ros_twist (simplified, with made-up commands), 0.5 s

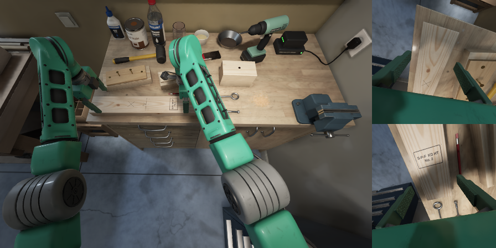R 591 7 82, -1 0 -100, 100 2 -1, 104. L 585 382 83, 0 0 -100, 100 2 0, 104. Base. Camera 256 1 627, 37 1 -93, 2 -100 0

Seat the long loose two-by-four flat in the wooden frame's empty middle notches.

right_twist: {linear: {x: -0.001, y: -0.001, z: -0.007}, angular: {x: 0.00, y: 0.00, z: 0.00}}
right_gripper: {position: 0.104}
left_twist: {linear: {x: 0.000, y: 0.000, z: -0.007}, angular: {x: 0.00, y: 0.00, z: 0.00}}
left_gripper: {position: 0.104}
cmd_vel: {linear: {x: 0.000, y: 0.000}, angular: {z: 0.000}}
